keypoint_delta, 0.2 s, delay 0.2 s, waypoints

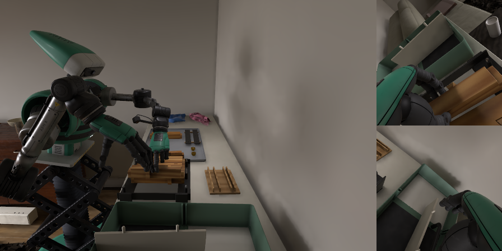R -162 269 528, -1 100 0, 100 1 3, 96, tips 15 -12 123, 21 106 124, 4 106 125, -13 107 122, -28 104 102. L -126 426 803, 0 100 -1, 1 1 100, 27, tips 15 -26 124, 24 -67 125, 6 -67 125, -10 -43 56, -22 -42 51. Base. Camera 566, 0 30 95, 100 0 0

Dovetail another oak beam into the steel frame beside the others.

R500499501500500497500499501t500500500i500500500r500500500 L500510500501499487501500516t502480494i499511497m500510496r501500501l500500500 B500501500
